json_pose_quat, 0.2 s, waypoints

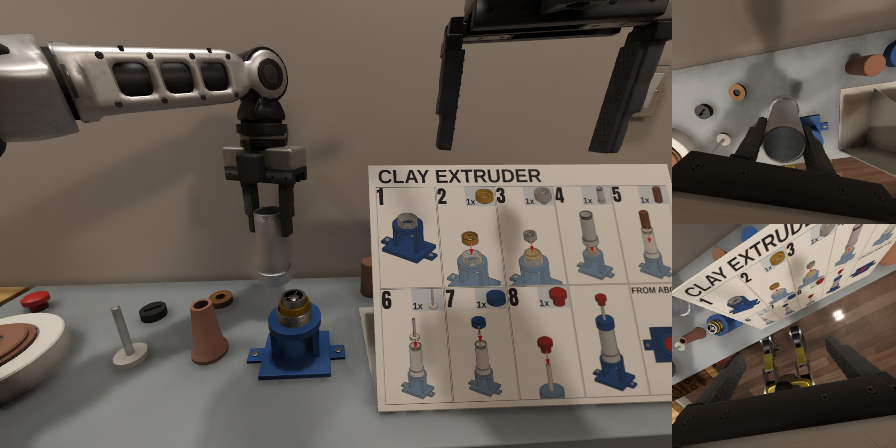R 395 -83 308, 0 0 -100, 0 -100 0, 110. L 502 204 167, 0 0 -100, -13 -99 0, 47. Base. Head 12 20. Camera 131 20 318, 92 20 -35, 21 -98 0
{"right": {"position": [0.395, -0.083, 0.308], "rotation": [0.000, 1.000, 0.000, -0.001], "gripper": 0.110}, "left": {"position": [0.502, 0.204, 0.167], "rotation": [0.001, -0.998, 0.064, 0.001], "gripper": 0.047}, "base": [0.000, 0.000, 0.000], "head": [0.210, 0.353]}

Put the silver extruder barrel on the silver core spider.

{"right": {"rotation": [0.000, 1.000, 0.000, 0.000]}, "left": {"position": [0.434, 0.152, 0.212], "rotation": [0.001, -0.997, 0.071, 0.003], "gripper": 0.037}}
